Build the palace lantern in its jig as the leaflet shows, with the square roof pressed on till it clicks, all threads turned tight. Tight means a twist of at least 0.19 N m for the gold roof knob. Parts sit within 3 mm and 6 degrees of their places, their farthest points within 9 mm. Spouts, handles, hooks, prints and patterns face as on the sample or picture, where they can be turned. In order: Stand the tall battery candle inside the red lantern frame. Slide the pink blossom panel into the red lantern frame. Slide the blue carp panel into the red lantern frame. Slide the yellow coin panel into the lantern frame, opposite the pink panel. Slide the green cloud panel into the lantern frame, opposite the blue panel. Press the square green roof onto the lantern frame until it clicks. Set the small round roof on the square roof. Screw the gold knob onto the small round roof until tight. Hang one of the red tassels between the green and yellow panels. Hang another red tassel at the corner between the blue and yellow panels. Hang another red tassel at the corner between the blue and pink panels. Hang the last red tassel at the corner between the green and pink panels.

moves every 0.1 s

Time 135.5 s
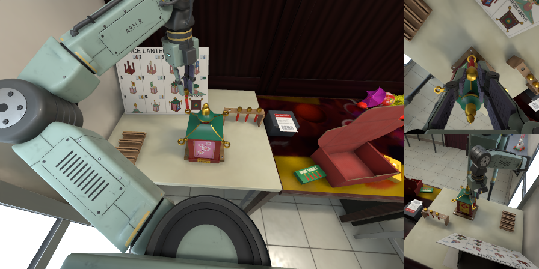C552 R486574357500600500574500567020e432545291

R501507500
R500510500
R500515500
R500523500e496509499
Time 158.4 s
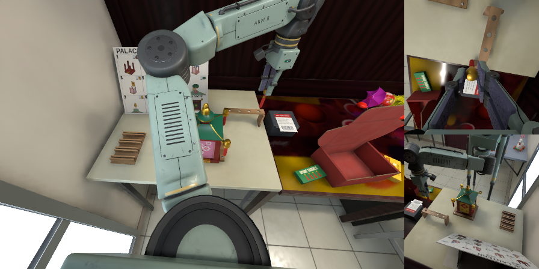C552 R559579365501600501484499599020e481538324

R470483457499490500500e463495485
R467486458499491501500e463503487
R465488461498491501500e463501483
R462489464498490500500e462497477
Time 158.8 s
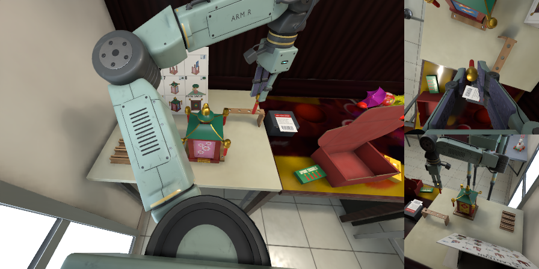C552 R546572347500600501470499595020e464537316

R459489465499490500500e461496472
R457489468499491500500e461498470
R455490471499491501500e462501468
R452491474498490501500e462504466
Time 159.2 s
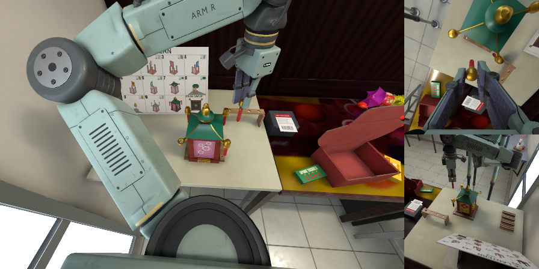C552 R528567333500600502457499590020e447536303

R451493476498490500500e463505462
R449494480499491500500e464504456
R447496482499491501500e466508456
R446500486499490501500e469514459
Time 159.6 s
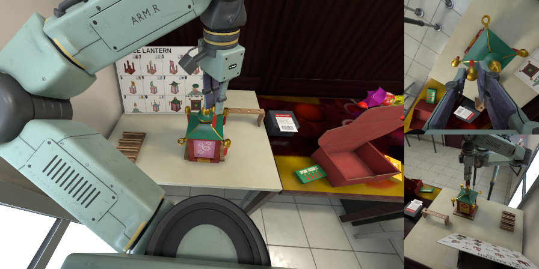C552 R507565323500600501445499583020e432538286

R447504489499490500500e472511453
R451511492499492500500e477508451
R459516495500493500500e484506457
R475518498500495501500e490505472
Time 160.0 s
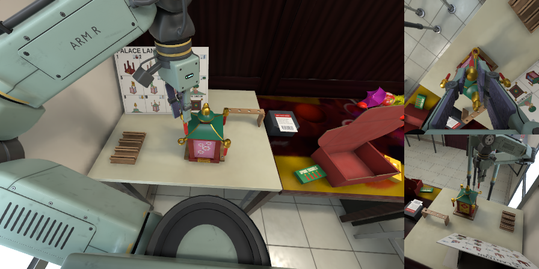C552 R487569320501600500435500576020e423543266

R488516499
R497509500
hold
hold
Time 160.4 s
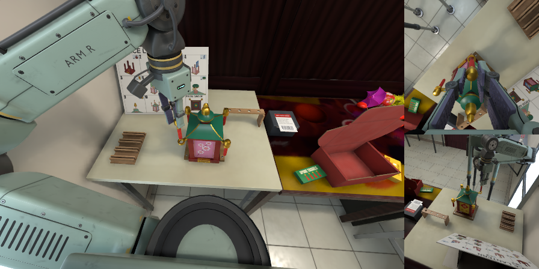C552 R484573319500600500433500574020e421544263

R500502501
R500504501
R500506500
R500507500
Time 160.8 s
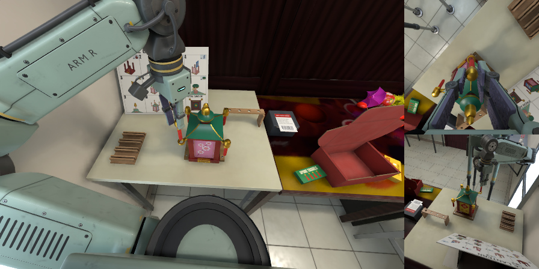C552 R484575319500600500433500574020e421545263

R500511500
R500515500
R500523500e497504493
R501528500e498497486
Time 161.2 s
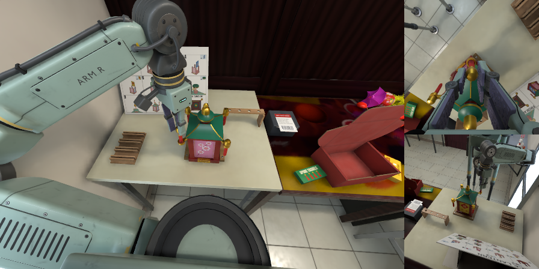C552 R484583319500600500433500574020e420548262

R501529500e498498488
R500527500
R500520500500500499500
R500512500
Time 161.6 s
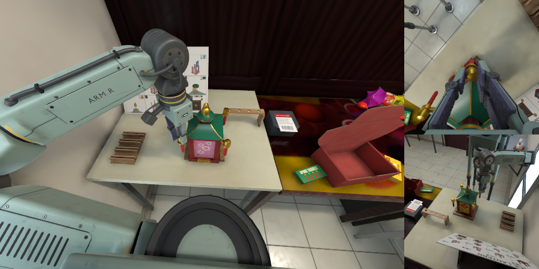C552 R484593319500600500433500574020e419549260

R500505500
hold
hold
R500501500500500500515
hold
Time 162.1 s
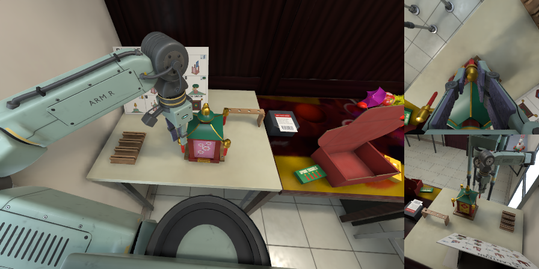C552 R484594319501600500433500574021e418550259

hold
hold
hold
hold
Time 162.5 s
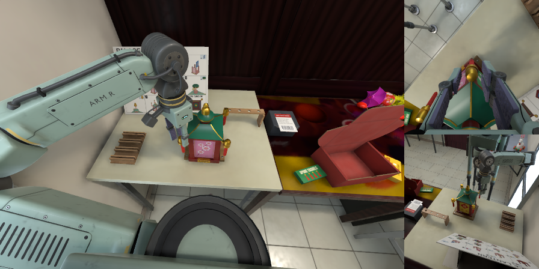C552 R484594319501600500433500574035e418550259

R500496500
R500490500
R498483499500500500525
R495477496e503490493
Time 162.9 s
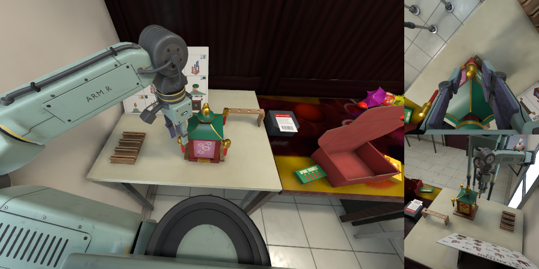C552 R484590319500600500433500574035e419549259

R488476489
R478480480e497500470
R471486475e498497454
R469491474e500499452
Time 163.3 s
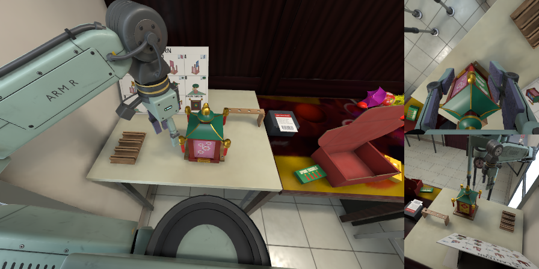C552 R475581312501600501433500574060e418547246

R474495477e500504461
R482498484e501504474
R490500492e502499484
R497500497
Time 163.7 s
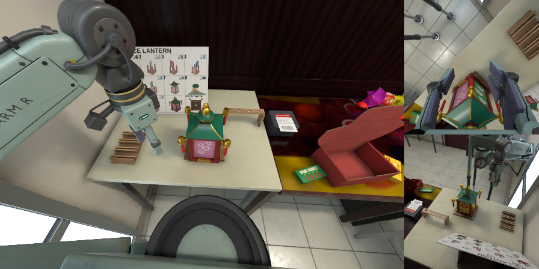C552 R467580305501600500433500574060e419548234

hold
hold
hold
hold
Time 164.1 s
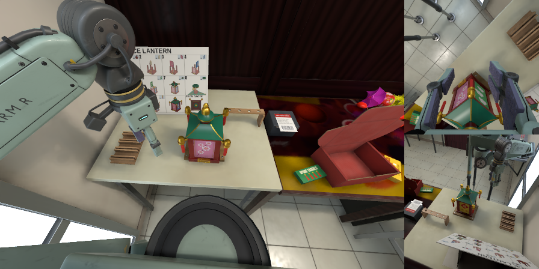C552 R467580304501600500433500574060e419548233

hold
hold
hold
hold
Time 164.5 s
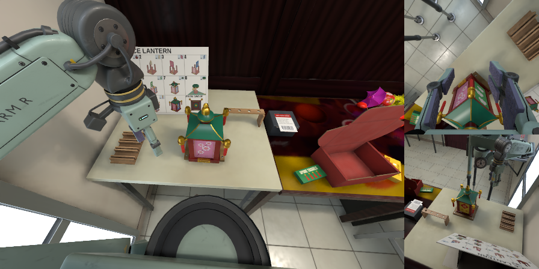C552 R467580304500600500433500574060e419548233

hold
hold
hold
hold
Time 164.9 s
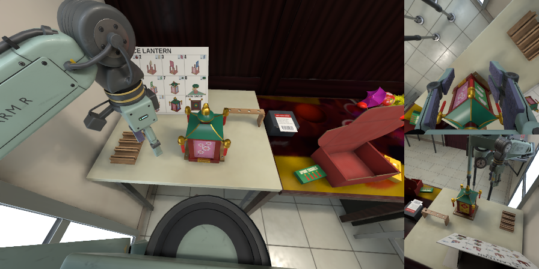C552 R467580304500600500433500574060e419548233

done
